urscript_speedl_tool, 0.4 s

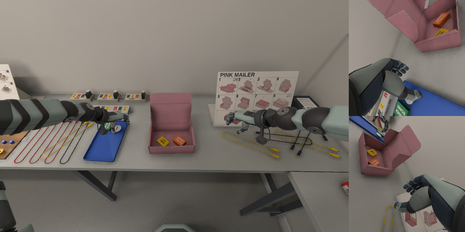R 250 472 372, -10 99 14, -61 -17 78, 40, tips 13 13 105, 17 65 105, 3 66 105, -10 66 102. L -257 547 429, 0 100 0, -61 -1 -79, 62, tips 12 -2 104, 18 -76 105, 3 -77 105, -11 -77 102. Base. Head 0 47. Camera 1447, 0 73 68, 100 0 0

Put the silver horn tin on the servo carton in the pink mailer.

speedl(in_tool([0.000, 0.000, 0.000, 0.00, 0.00, 0.00]), a=5) # right
rq_move(127) # right
set_thumb([0.000, 0.000, 0.000]) # right
set_index([0.000, 0.000, 0.000]) # right
set_middle([0.000, 0.000, 0.000]) # right
set_ring([0.000, 0.000, 0.000]) # right
speedl(in_tool([-0.170, -0.018, 0.021, 0.00, 0.00, -0.14]), a=5) # left
rq_move(58) # left
set_thumb([0.000, 0.000, 0.000]) # left
set_index([0.000, 0.000, 0.000]) # left
set_middle([0.000, 0.000, 0.000]) # left
set_ring([0.000, 0.000, 0.000]) # left
set_base([0.000, 0.000, 0.000])
set_head([0.00, 0.00])
